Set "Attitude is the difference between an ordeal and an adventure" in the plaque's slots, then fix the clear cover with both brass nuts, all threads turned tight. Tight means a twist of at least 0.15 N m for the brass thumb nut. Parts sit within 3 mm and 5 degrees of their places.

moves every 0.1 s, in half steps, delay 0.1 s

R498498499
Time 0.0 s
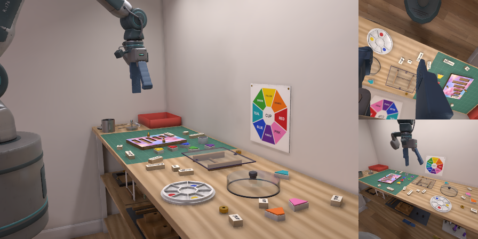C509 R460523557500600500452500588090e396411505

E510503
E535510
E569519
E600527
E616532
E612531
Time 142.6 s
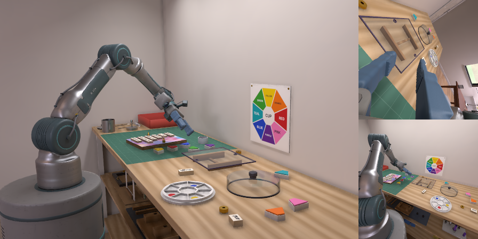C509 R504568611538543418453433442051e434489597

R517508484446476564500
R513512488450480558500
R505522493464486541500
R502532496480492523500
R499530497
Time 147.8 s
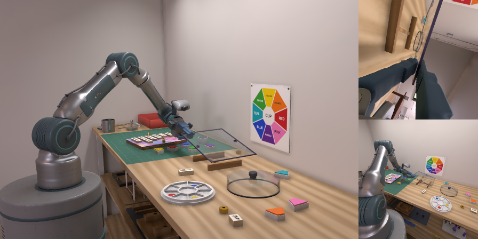C509 R510573601545523414511403479004e439495600

R435466564498442496500
R421472577498438496500
R416480583497440497500
R414488585499442498500
R411490585499444498500
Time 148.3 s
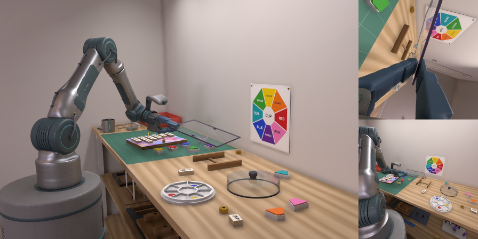C509 R494567618583521448518402489004e417480597

R410494585499442498500
R409500588501442496500
R410506586501442496500
R409510586500440496500
R414516580500438498500
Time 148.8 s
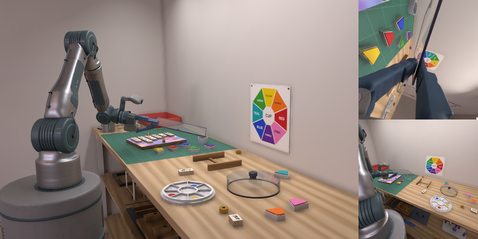C509 R471567641598520497520402500004e400473594

R422522573502440498500
R441526555502448499500
R462528538501460498500
R483530518501474498500
R496532507504486498500
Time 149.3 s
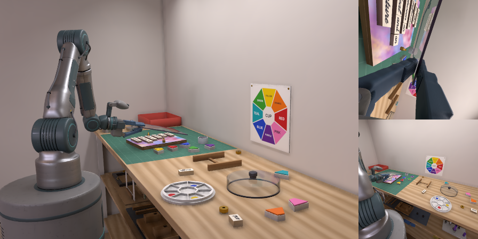C509 R453573657588519544517402509004e394473593

R500528500504494498500
R501520498
R500508497
R500500497
R500498497502500501500
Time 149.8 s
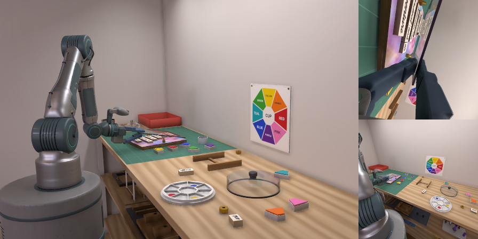C509 R452580659584518550516402510004e395477599

hold
hold
hold
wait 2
R501494498503496500500
R502494497504492498500
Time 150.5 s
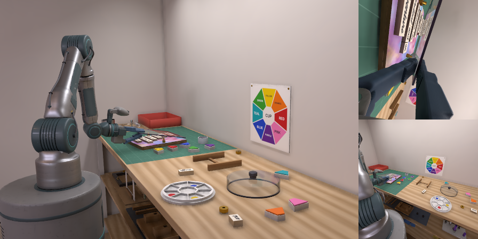C509 R453580659584519550516402510004e396477599

R504498495
R504500495504498498500
R501500498
hold
hold
